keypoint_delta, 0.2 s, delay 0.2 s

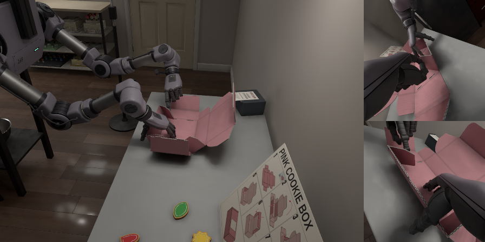R -87 685 909, -7 99 7, 93 4 37, 96, tips 15 -13 123, 26 104 125, 5 106 125, -16 106 121, -40 102 103. L -24 657 1108, 23 94 -23, 14 21 97, 0, tips 33 -78 95, 26 -109 121, 5 -40 64, -11 -37 59, -27 -36 55. Base. Camera 1506, 1 56 83, 100 -2 0

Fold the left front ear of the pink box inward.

R501507501491496498491504498t500500500i500502500m500500501r500500500l500500500 L477509481500500500500500500t500500501i500498499m500500500r500500500l501500501 B500500500
